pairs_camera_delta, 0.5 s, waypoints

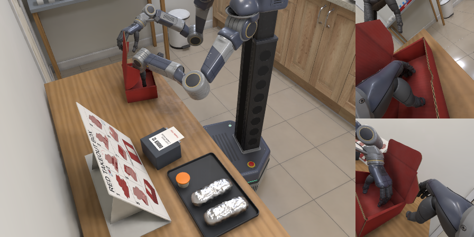R -251 -358 1579, -17 96 21, -64 5 -77, 52, tips 15 13 124, 20 79 125, 3 80 125, -13 81 122, -27 83 109. L -188 -180 1548, 5 73 68, 52 56 -64, 76, tips 15 -1 124, 21 -92 125, 4 -91 125, -12 -93 122, -28 -94 108. Base. Camera 916, -6 -74 -67

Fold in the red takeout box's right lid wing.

R: position x=+18 y=+18 z=-20 rotation rx=-3.3 ry=+10.4 rz=+4.6 grip=+1 thumb thumb_x=-1 thumb_y=+0 thumb_z=+0 index index_x=+2 index_y=+2 index_z=+0 middle middle_x=+0 middle_y=+0 middle_z=+0 ring ring_x=+0 ring_y=+0 ring_z=+0 little little_x=+0 little_y=+0 little_z=+0 | L: position x=+1 y=+7 z=+5 rotation rx=-0.7 ry=+0.1 rz=-1.1 grip=+2 thumb thumb_x=+1 thumb_y=-4 thumb_z=+1 index index_x=+0 index_y=+0 index_z=+0 middle middle_x=-2 middle_y=-11 middle_z=+1 ring ring_x=+0 ring_y=+0 ring_z=+0 little little_x=+0 little_y=+0 little_z=+0 | base forward=+0 left=+0 turn_left=+0.0
